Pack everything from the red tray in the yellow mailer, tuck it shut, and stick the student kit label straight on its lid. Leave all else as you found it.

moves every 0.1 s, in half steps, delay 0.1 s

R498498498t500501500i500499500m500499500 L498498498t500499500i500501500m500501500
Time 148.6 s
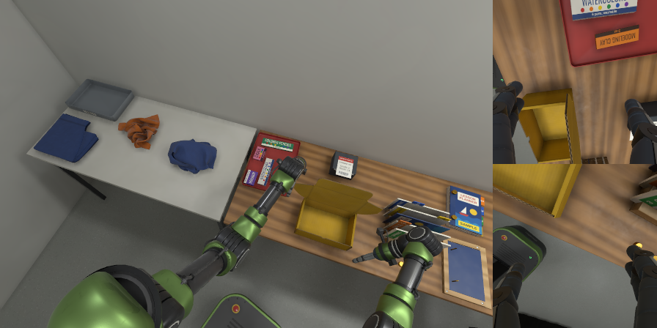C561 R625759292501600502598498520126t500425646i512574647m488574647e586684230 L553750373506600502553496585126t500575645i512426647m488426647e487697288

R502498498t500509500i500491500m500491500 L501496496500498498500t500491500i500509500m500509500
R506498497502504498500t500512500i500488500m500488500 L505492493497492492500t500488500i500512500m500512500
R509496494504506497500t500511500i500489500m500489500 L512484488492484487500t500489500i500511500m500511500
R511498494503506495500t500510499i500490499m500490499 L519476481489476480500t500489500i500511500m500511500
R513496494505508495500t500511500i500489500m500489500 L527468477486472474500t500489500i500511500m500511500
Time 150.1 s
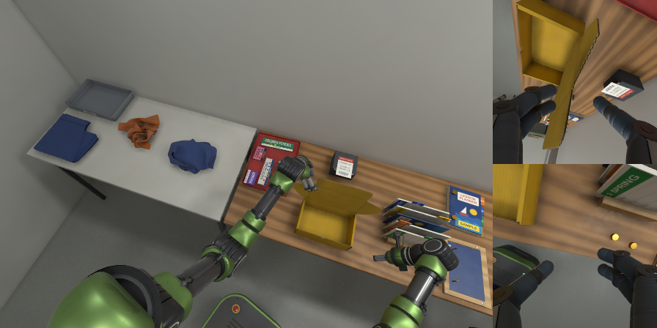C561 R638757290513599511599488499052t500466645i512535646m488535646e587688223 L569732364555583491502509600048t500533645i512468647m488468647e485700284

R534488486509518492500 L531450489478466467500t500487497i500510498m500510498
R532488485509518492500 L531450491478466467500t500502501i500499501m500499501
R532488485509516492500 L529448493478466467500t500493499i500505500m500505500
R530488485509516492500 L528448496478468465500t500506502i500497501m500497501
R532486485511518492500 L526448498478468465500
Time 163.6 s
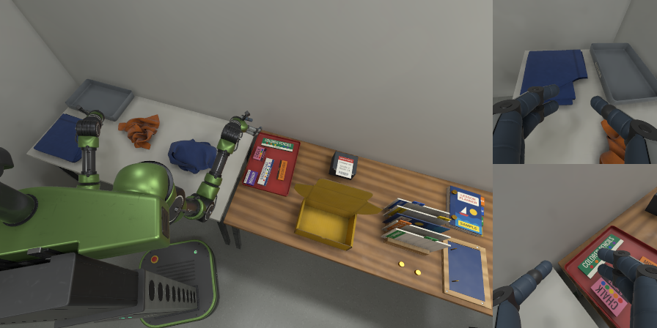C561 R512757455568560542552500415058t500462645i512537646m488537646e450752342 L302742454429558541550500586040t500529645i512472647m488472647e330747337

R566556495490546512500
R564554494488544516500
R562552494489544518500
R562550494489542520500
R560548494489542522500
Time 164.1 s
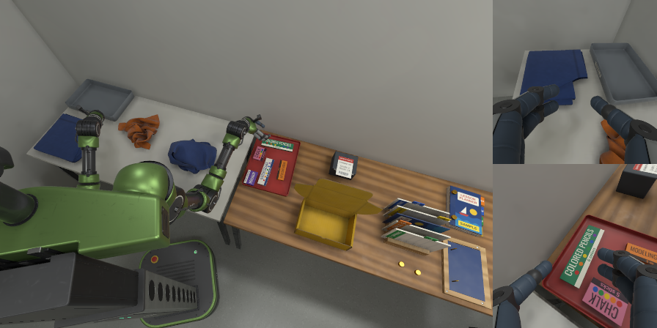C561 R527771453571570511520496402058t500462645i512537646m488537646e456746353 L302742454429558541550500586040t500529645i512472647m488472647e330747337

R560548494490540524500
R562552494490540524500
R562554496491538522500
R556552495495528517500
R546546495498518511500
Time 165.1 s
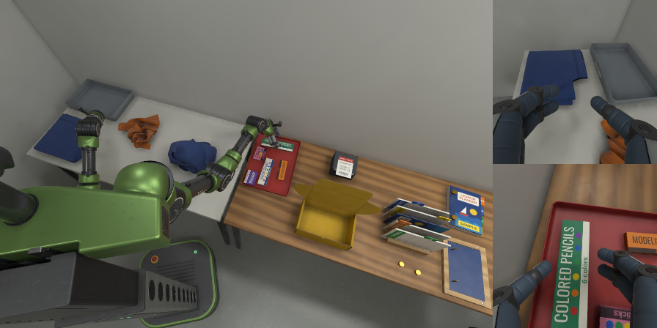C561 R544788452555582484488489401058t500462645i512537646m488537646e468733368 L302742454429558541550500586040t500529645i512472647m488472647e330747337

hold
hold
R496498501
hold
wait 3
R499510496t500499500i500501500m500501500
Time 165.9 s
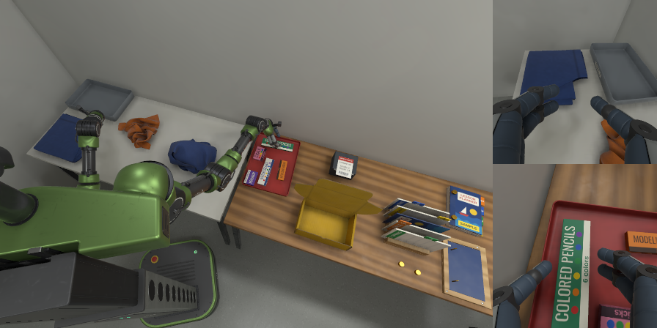C561 R544788452555582484488489401058t500462645i512537646m488537646e468733368 L302742454429558541550500586040t500529645i512472647m488472647e330747337

R501522496500502500500
R501532496
R502532498i500501500m500501500
R499530496
R499526496
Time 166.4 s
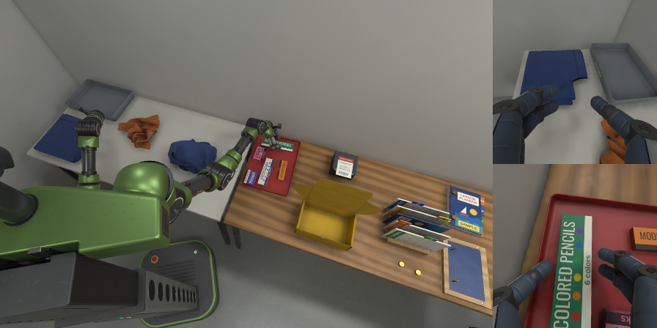C561 R544793452555582483487488402060t500461645i512538646m488538646e469732369 L302742454429558541550500586040t500529645i512472647m488472647e330747337

R497518496
hold
hold
R497502496500500502500t500504500i500496500m500496500
Rt500511500i500488500m500488500
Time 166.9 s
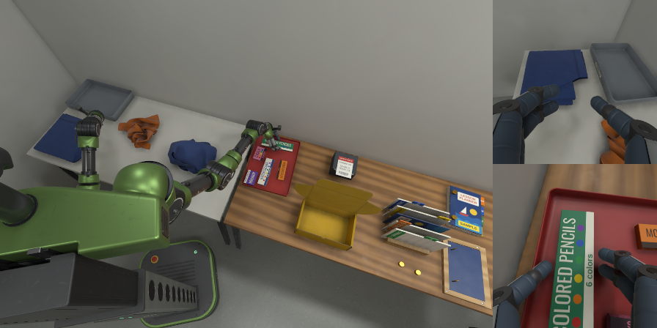C561 R545795452555582484487489401059t500462645i512538646m488538646e469732370 L302742454429558541550500586040t500529645i512472647m488472647e330747337

Rt500503500i500498500m500498500
Rt500507499i500495499m500495499
Rt500509498i500494499m500493499
Rt500510498
R497498496i500494499m500491499
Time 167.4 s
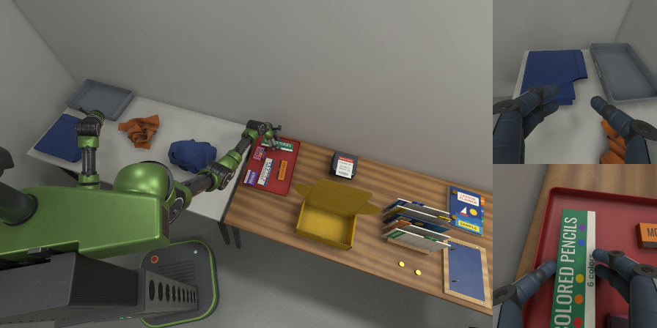C561 R544796452555582484487489401045t500469645i512529646m488533646e469732369 L302742454429558541550500586040t500529645i512472647m488472647e330747337

R497480496t500509499i500496500m500490499
R497460492i500497500m500489498
R493444469m500488498
R484440438i500498500m500486498
R474450401
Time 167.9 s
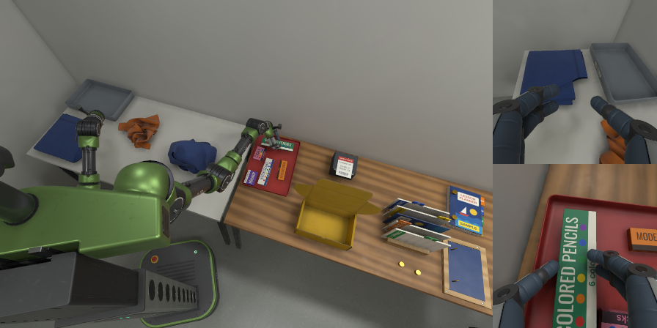C561 R544789448555582484487489401040t500471645i512523645m488533647e467736365 L302742454429558541550500586040t500529645i512472647m488472647e330747337

R467460374
R467470357
R466472352500502498500
R466474352
R466476352498504500500
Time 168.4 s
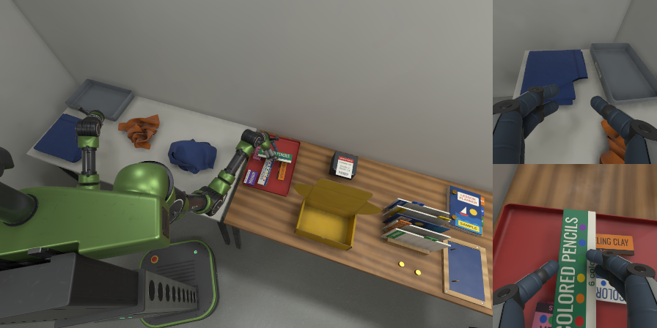C561 R538783425555582484487490401040t500471645i512522645m488533647e459748347 L302742454429558541550500586040t500529645i512472647m488472647e330747337

R468476351498504500500
R471476349498504500500
R473474348498504500500
R476474350500504500500
R484472351500504500500
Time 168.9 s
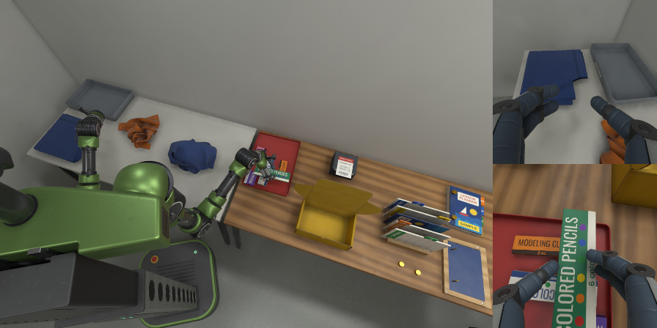C561 R532778392554582483485489402040t500471645i512522645m488533647e444756322 L302742454429558541550500586040t500529645i512472647m488472647e330747337

R492470351500504500500
R511468352498504500500
R530468357498504500500
R556470367498504498500
R578472378498504498500
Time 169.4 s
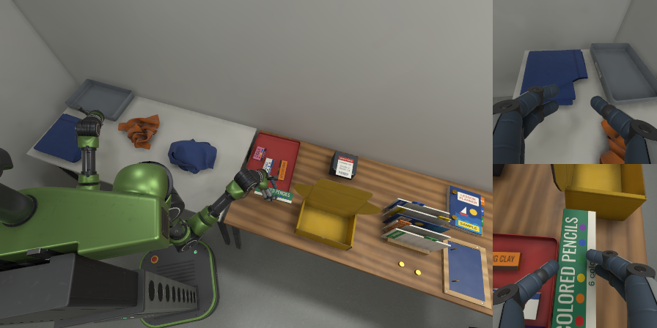C561 R533773366554582482483489402040t500471645i512522645m488533647e435756313 L302742454429558541550500586040t500529645i512472647m488472647e330747337

R598476389500504498500
R611482399500504500500
R621486408500504500500
R626490417498504500500
R632494428
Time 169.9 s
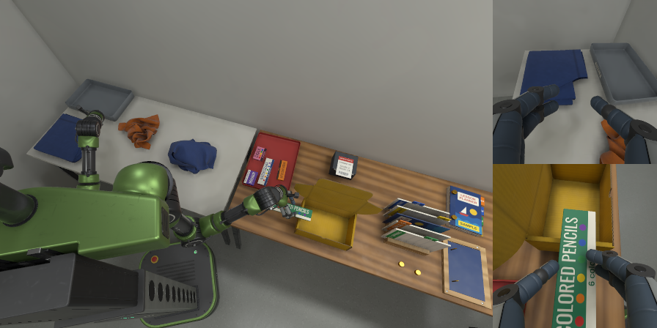C561 R557769343553582480481489402040t500471645i512522645m488533647e447756317 L302742454429558541550500586040t500529645i512472647m488472647e330747337

R636500437
R638506451500502498500
R636510464
R618512479
R593512489
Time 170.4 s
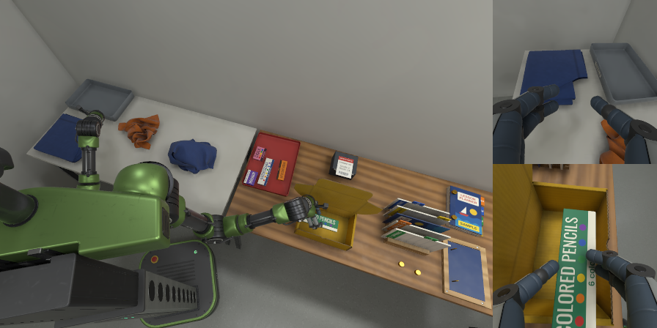C561 R584771334553582479480489403040t500471645i512522645m488533647e470751318 L302742454429558541550500586040t500529645i512472647m488472647e330747337

R556508495
hold
hold
R500498498
hold
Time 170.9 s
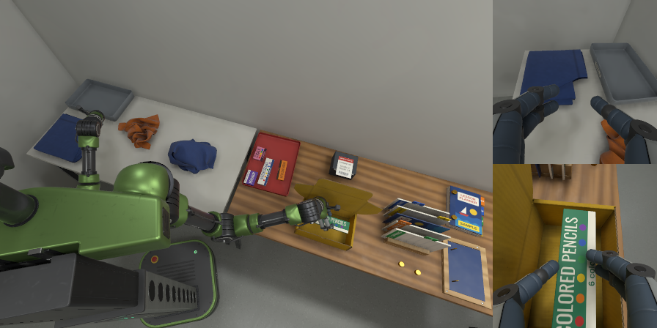C561 R592772333554582479479489403040t500471645i512522645m488533647e476748319 L302742454429558541550500586040t500529645i512472647m488472647e330747337

hold
hold
R500516498
R498538500
R498564500
R498578498
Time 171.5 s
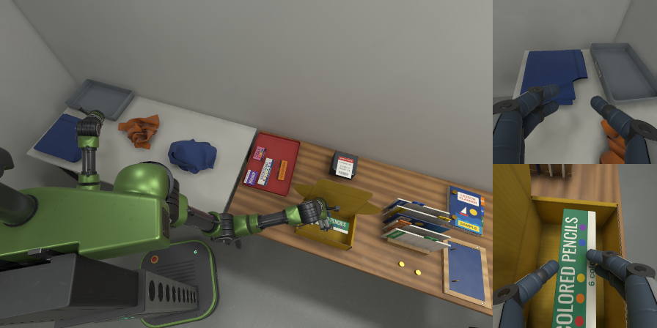C561 R592775333554582479479489403040t500471645i512522645m488533647e475749319 L302742454429558541550500586040t500529645i512472647m488472647e330747337

R498580498
R497570496
R498556498
R498546498
R498540498
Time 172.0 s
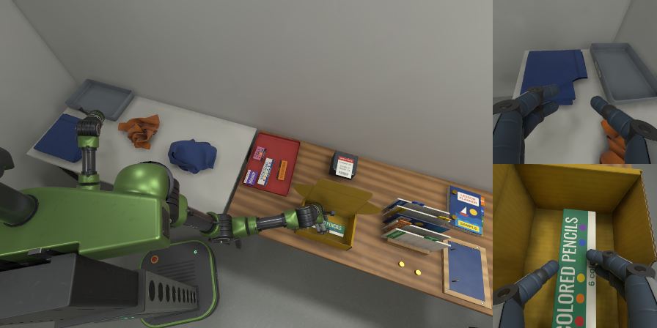C561 R592791333554582479479489403040t500471645i512522645m488533647e473750318 L302742454429558541550500586040t500529645i512472647m488472647e330747337

R498534498t500506499i500499500m500489498
R498524498t500502500i500499500m500496500
Rt500499500i500501500m500501500
Rt500498500i500503500m500502500
Rt500497500i500505500m500503500
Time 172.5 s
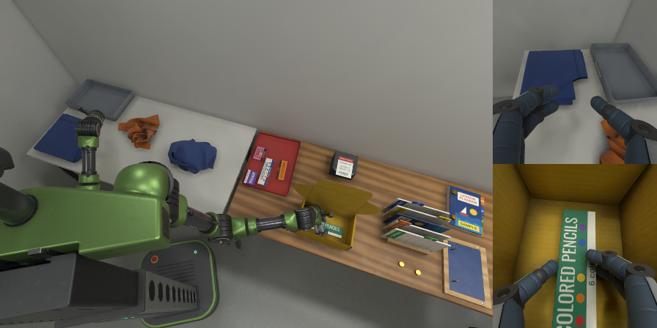C561 R592796334554582479479489403042t500470645i512522645m488534647e472750318 L302742454429558541550500586040t500529645i512472647m488472647e330747337

Rt500496500i500505500m500504500
Rt500492500i500513501m500507500
Ri500512501m500504499
Ri500510501m500501499
Rt500496500
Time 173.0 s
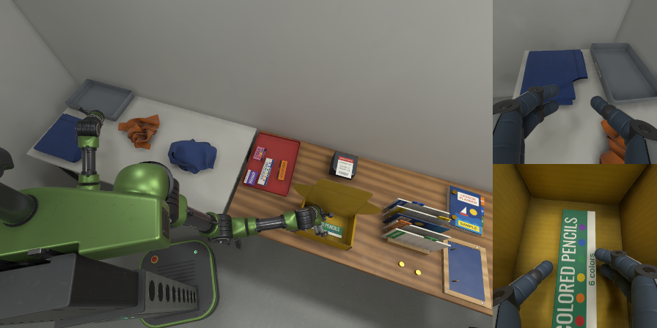C561 R592796333554582479479489403058t500462645i512535646m488540647e472750318 L302742454429558541550500586040t500529645i512472647m488472647e330747337

Ri500503500
hold
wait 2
R500480498t500499501
R500458498
R500426498t500504500i500497500m500497500
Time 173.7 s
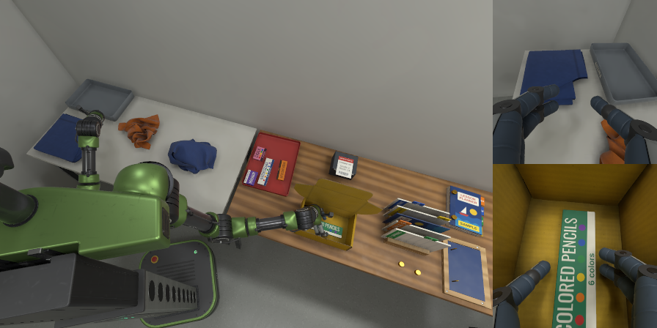C561 R592793334554582479479489403063t500459646i512539646m488539647e473750318 L302742454429558541550500586040t500529645i512472647m488472647e330747337

R495402497t500509499i500494500m500494500
R477398498500498500500t500501499i500499500m500499500
R455406499500494498500t500499500i500500501m500499500
R421430503499484492500t500498500i500501500m500501500
R398450508498472486500
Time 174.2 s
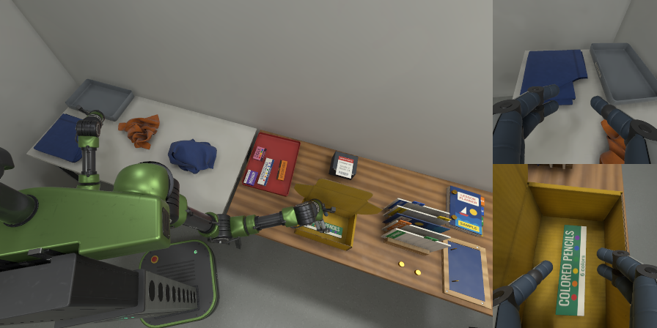C561 R588777334555581480481489402057t500462645i512537647m488536647e472750318 L302742454429558541550500586040t500529645i512472647m488472647e330747337

R389466514497462482500
R396476519496456478500
R405484528498456476500
R412490534498456476500
R420494543500456476500
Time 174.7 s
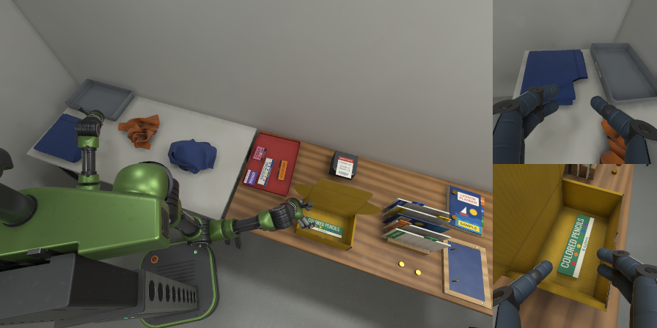C561 R568771338569573495506488401057t500462645i512536647m488536647e452756316 L302742454429558541550500586040t500529645i512472647m488472647e330747337

R425498551502454477500
R429502560505454479500
R434504565505452481500
R437508571505452483500
R441510576504450487500
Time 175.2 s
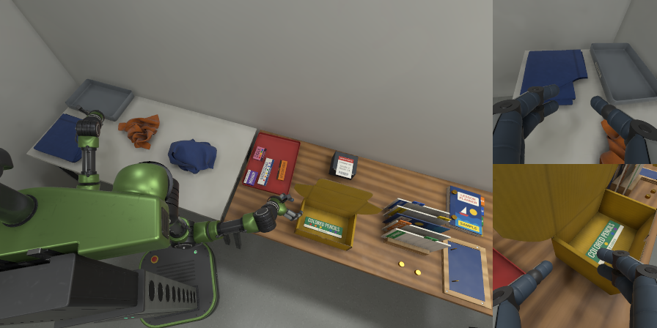C561 R552771352576560522538486409057t500462645i512536647m488536647e433756314 L302742454429558541550500586040t500529645i512472647m488472647e330747337

R442514580503450493500
R445516584502448498500
R449518583499448504500
R453520585495448507500
R457522582491450509500
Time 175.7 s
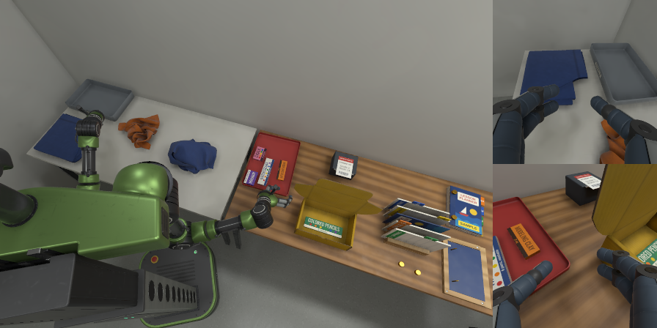C561 R541774369565559548567485427057t500462645i512536647m488536647e434756314 L302742454429558541550500586040t500529645i512472647m488472647e330747337

R461522583488452512500
R463522583486452512500
R467522584484452513500
R469524586482452513500
R470526588482454511500
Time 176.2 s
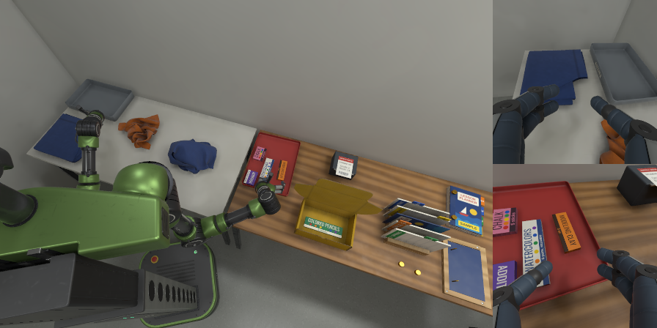C561 R534779385544568559587485452057t500462645i512536647m488536647e443756316 L302742454429558541550500586040t500529645i512472647m488472647e330747337

R469528596483456509500
R468530600485460507500
R470530590488470504500
R475528571
R483518543498492500500
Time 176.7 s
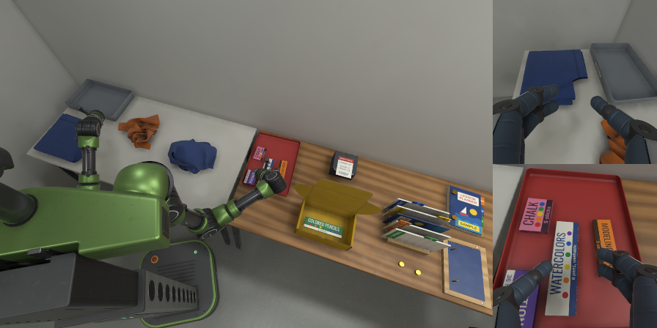C561 R528786404524576560597486479057t500462645i512536647m488536647e456754325 L302742454429558541550500586040t500529645i512472647m488472647e330747337

hold
hold
R498498500
hold
hold
R498512498
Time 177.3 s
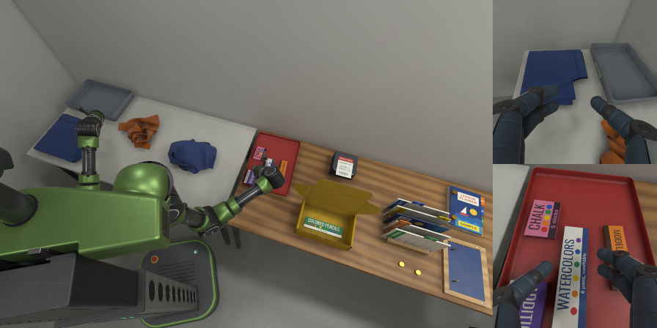C561 R526788409522577560597486481057t500462645i512536647m488536647e458754327 L302742454429558541550500586040t500529645i512472647m488472647e330747337

R498524498
R498534498
R498536498
R498532498
R498528498
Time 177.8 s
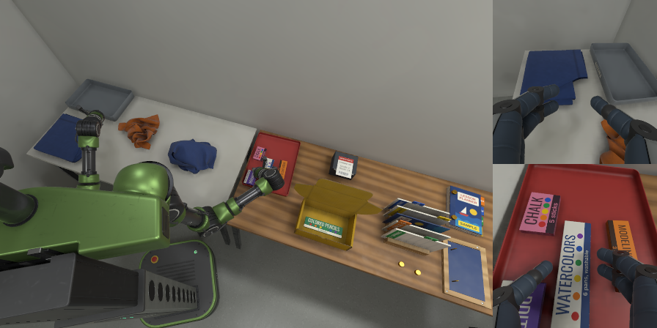C561 R526793409522577560597486481057t500462645i512536647m488536647e457754326 L302742454429558541550500586040t500529645i512472647m488472647e330747337

R498518498
hold
hold
Rt500504501i500496500m500496500
Rt500512501i500488500m500488500
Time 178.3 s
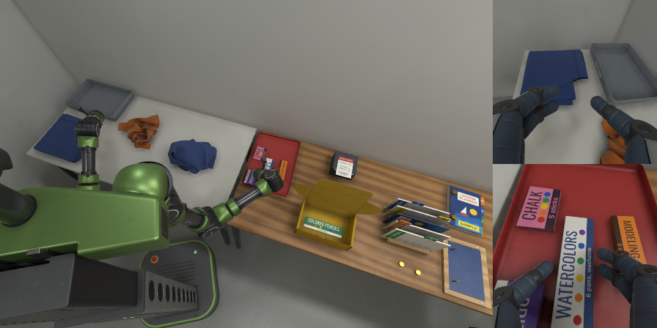C561 R526795409522576561597487481056t500463645i512536647m488536647e457754326 L302742454429558541550500586040t500529645i512472647m488472647e330747337

Ri500488500m500488500
Rt500502500i500499500m500499500
Rt500504499i500498499m500497499
Rt500507498i500496499m500494499
R500500498t500510497i500493498m500491498
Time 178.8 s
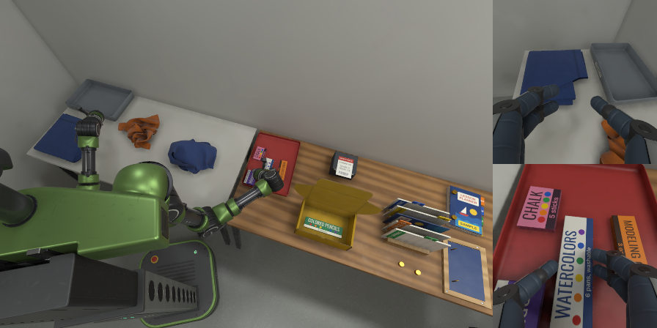C561 R526796409522576561597487481042t500470645i512528646m488530647e457754326 L302742454429558541550500586040t500529645i512472647m488472647e330747337

R502482498t500509498
R501458496t500509498i500495499m500490498
R500424486500504500500i500497500m500489498
R497400472500508500500t500506499i500499500m500490498
R495392442500518500500t500504500i500501501
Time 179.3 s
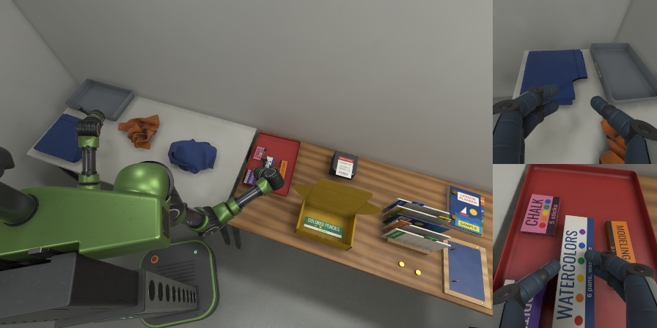C561 R526787407523577560597487479035t500473645i512520645m488530647e457754326 L302742454429558541550500586040t500529645i512472647m488472647e330747337

R492398416500528500500t500505499i500501500m500489498
R493416396500540500500t500507499i500499500
R494432388502546500500t500508498m500489498
R499448383502550500500t500509498i500498500m500488498
R503460380500552500500m500487497
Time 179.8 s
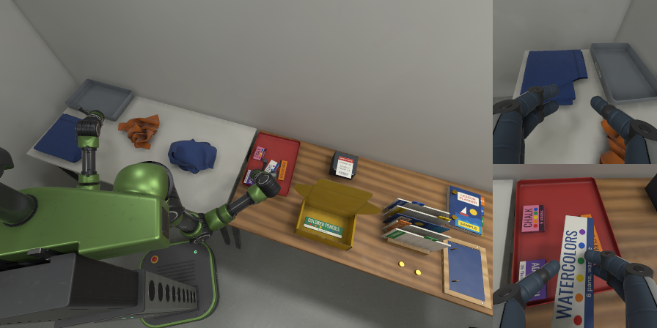C561 R526771390536577553590487458035t500473645i512520645m488530647e449756320 L302742454429558541550500586040t500529645i512472647m488472647e330747337

R506472377500554500500
R513480378500554500500
R521488379500552500500
R531494381500552500500
R546498385500552500500
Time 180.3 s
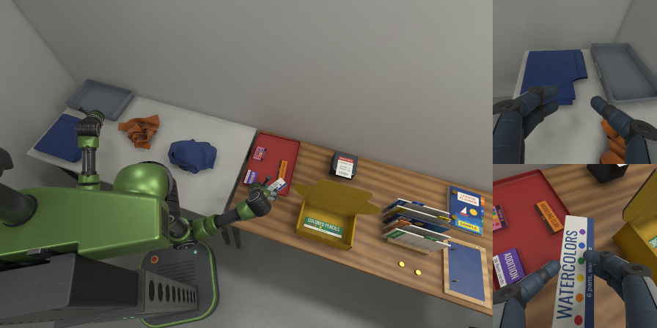C561 R529766366552577537569487429034t500473645i512519645m488530647e436757314 L302742454429558541550500586040t500529645i512472647m488472647e330747337

R559498391500552498500
R573498403498552498500
R585500413498554500500
R598500427498554500500
R607502438500554500500
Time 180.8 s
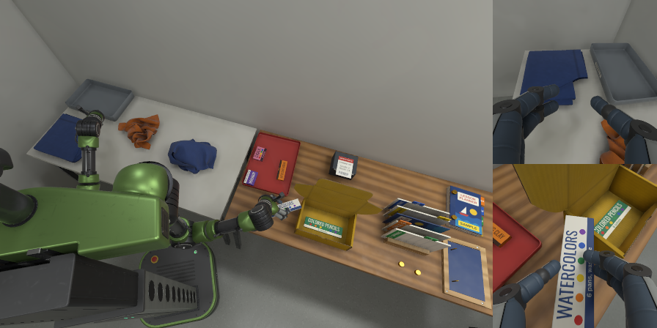C561 R545767344562577513536487407034t500473645i512519645m488530647e438757315 L302742454429558541550500586040t500529645i512472647m488472647e330747337

R614502451500552498500
R617506461500552498500
R621508470500552498500
R624510478500552498500
R629514485500546498500
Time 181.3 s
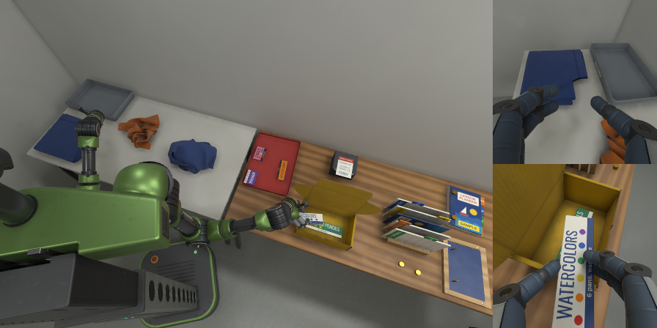C561 R569768335563577490500487401034t500473645i512519645m488530647e454755316 L302742454429558541550500586040t500529645i512472647m488472647e330747337

R630516491500540498500
R616516493500528498500
R593514497
R556508497500508500500
hold
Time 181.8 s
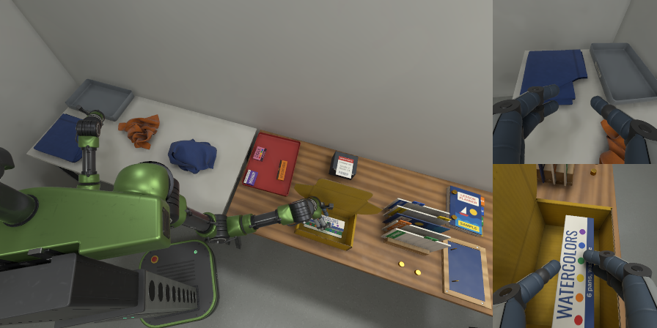C561 R589772334560577478481487403034t500473645i512519645m488530647e469751318 L302742454429558541550500586040t500529645i512472647m488472647e330747337

R508500499
Rt500505499i500502500m500489497
Rt500502500i500504501m500491498
hold
hold
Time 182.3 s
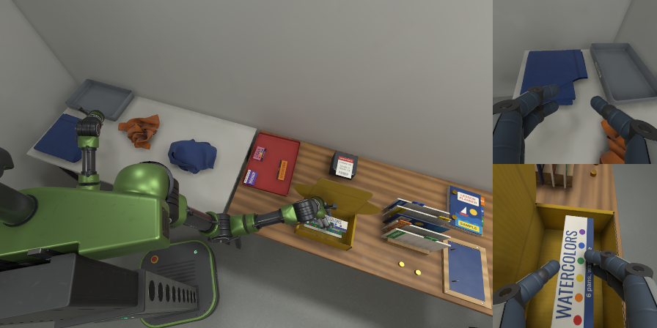C561 R592772334560577477480486403037t500471646i512522646m488529647e472750319 L302742454429558541550500586040t500529645i512472647m488472647e330747337

R498520498t500504499
R498546498
R497572496
R498582498
R497574496500498498500
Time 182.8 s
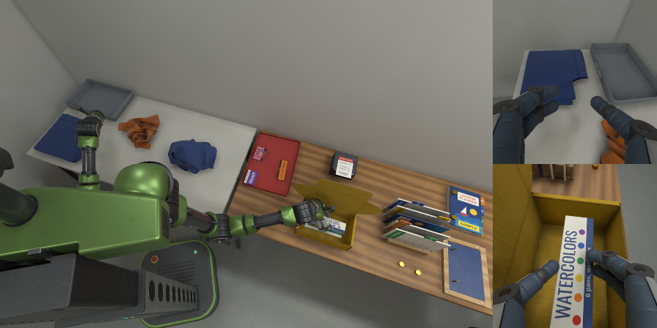C561 R592780334560577477480486403037t500471645i512523646m488529647e471750319 L302742454429558541550500586040t500529645i512472647m488472647e330747337

R498562498
R498550498
R498542498t500503500m500494499
R498528498t500501500m500498500
Rt500499500i500501500m500501500
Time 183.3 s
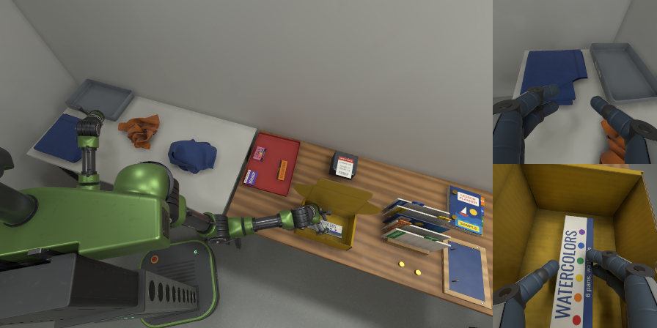C561 R592792334561576477481486403038t500471646i512523646m488529647e469751318 L302742454429558541550500586040t500529645i512472647m488472647e330747337

Rt500498500i500503500m500502500
Rt500497500i500504500m500503500
Rt500496500i500505500m500504500
Rt500494500i500510501m500506500
Ri500509501m500504500
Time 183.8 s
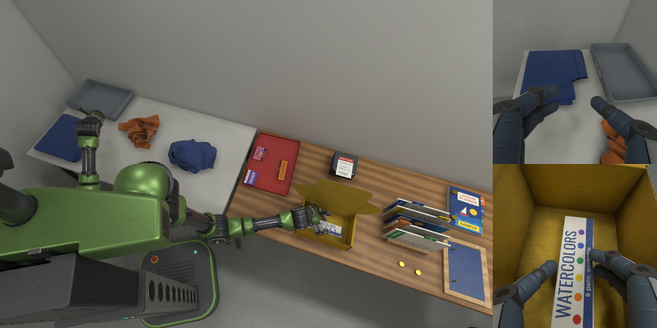C561 R592793334561576477481486403048t500466646i512528646m488534647e469751318 L302742454429558541550500586040t500529645i512472647m488472647e330747337

hold
Ri500504500
hold
hold
R500482498
R500462498t500496500i500504500m500504500
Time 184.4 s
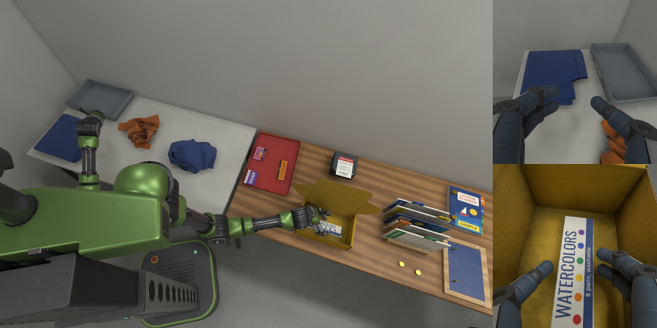C561 R592793334561576477481486403055t500463646i512536647m488536647e469751318 L302742454429558541550500586040t500529645i512472647m488472647e330747337

R500432498t500494500i500506500m500506500
R493412497
R473408498
R445420501502496498500
R410440506501488496500
